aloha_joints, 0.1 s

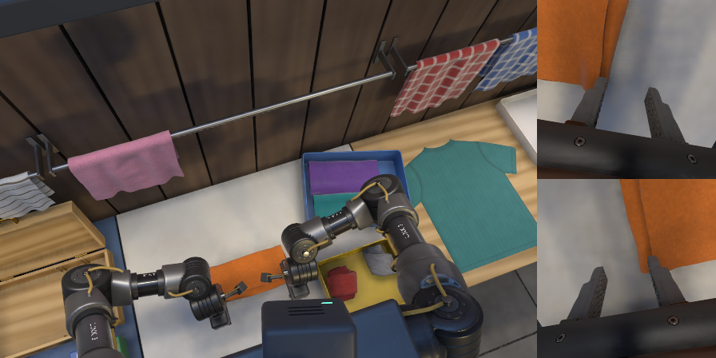R joints 54 19 -107 111 -67 -42 86, 287 -104 52, 0 10 -100, 100 0 0, 48. L joints 53 19 -107 112 -67 -43 87, 281 105 52, 0 -10 -100, -100 -1 0, 45. Torso joints 882. Camera 109 27 1284, 39 -13 -91, -31 -95 0
[0.933, 0.337, -1.875, 1.948, -1.171, -0.750, 1.519, 0.41, 0.936, 0.334, -1.865, 1.930, -1.174, -0.735, 1.493, 0.43, 0.882]

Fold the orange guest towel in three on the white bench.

[0.964, 0.326, -1.863, 1.963, -1.221, -0.716, 1.569, 0.43, 0.964, 0.326, -1.853, 1.949, -1.218, -0.709, 1.540, 0.43, 0.882]
